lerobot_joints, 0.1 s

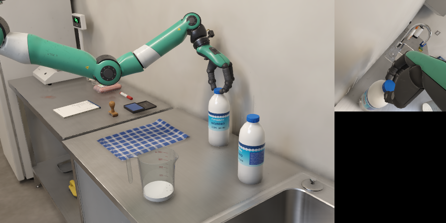R joints 19 60 59 -33 -99 53, 796 -356 1150, 0 0 -100, 11 -99 0, 30, tips 20 32 152, 34 82 154, 9 83 154. Camera -92 -1353 1587, 50 78 -37, 83 -56 -5
{"j1.pos": 19.0, "j2.pos": 60.0, "j3.pos": 58.9, "j4.pos": -33.4, "j5.pos": -99.3, "j6.pos": 53.0, "grip.pos": 25, "thumb_x.pos": 20.0, "thumb_y.pos": 32.4, "thumb_z.pos": 152.5, "index_x.pos": 34.4, "index_y.pos": 81.9, "index_z.pos": 154.3, "middle_x.pos": 8.9, "middle_y.pos": 83.1, "middle_z.pos": 153.8}

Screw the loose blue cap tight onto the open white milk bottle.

{"j1.pos": 19.0, "j2.pos": 60.0, "j3.pos": 59.1, "j4.pos": -33.4, "j5.pos": -99.3, "j6.pos": 52.9, "grip.pos": 14, "thumb_x.pos": 20.4, "thumb_y.pos": 35.9, "thumb_z.pos": 151.4, "index_x.pos": 33.9, "index_y.pos": 80.4, "index_z.pos": 153.8, "middle_x.pos": 8.9, "middle_y.pos": 81.6, "middle_z.pos": 153.3}
